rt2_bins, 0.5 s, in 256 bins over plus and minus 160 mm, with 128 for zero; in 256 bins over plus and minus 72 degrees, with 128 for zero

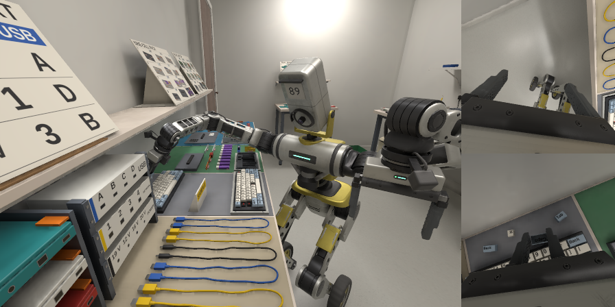R 553 -452 869, 32 -48 -81, -84 -55 0, 30. L 400 340 954, 0 0 -100, 19 -98 0, 110. Base. Camera 865 384 1239, -64 -68 -35, -72 69 -4

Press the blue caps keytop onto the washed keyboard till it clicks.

0 70 190 136 127 128 214 188 128 128 128 128 128 128 0 128 128 128
